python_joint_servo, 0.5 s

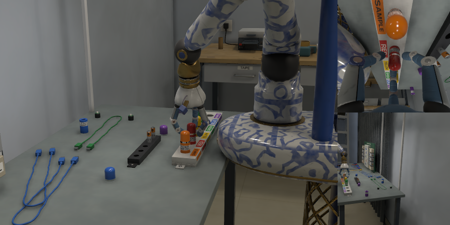R joints -95 35 -77 143 37 38 18, 305 69 70, 1 -23 -97, 87 -48 12, 43, tips 0 -30 146, 25 16 146, -26 14 146. Torso joints 508. Base. Camera 16 1306 489, 27 -92 -28, -96 -28 -2
arm.servo_j([-1.651, 0.614, -1.341, 2.500, 0.641, 0.663, 0.307])
arm.gripper.move(0.043)
arm.move_thumb(0.000, -0.030, 0.146)
arm.move_index(0.025, 0.016, 0.146)
arm.move_middle(-0.026, 0.014, 0.146)
torso.move(0.508)
base.move(0.000, 0.000, 0.000)

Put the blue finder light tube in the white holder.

arm.servo_j([-1.866, 0.563, -1.638, 2.448, 0.482, 0.813, 0.300])
arm.gripper.move(0.047)
arm.move_thumb(0.000, -0.032, 0.146)
arm.move_index(0.027, 0.016, 0.146)
arm.move_middle(-0.028, 0.016, 0.146)
